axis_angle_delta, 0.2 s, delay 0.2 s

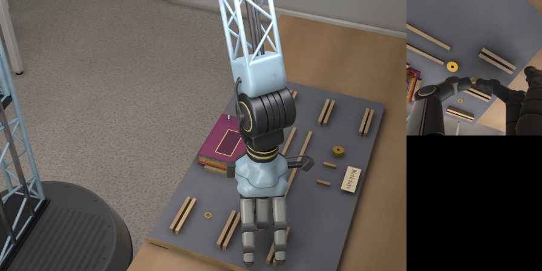R 741 -186 60, 0 -1 -100, 34 -94 1, 7, tips 0 -17 158, 30 111 167, 0 13 160, -30 111 167. Camera 867 -978 1002, -21 71 -67, 96 28 -1

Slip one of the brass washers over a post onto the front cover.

position: -3.1 6.6 3.0; rotation: 0.02 0.01 1.00 17.3; gripper: 0.0; thumb: 0.0 0.2 -0.1; index: 0.0 -0.1 0.0; middle: 0.0 -0.3 -0.2; ring: 0.0 -0.1 0.1
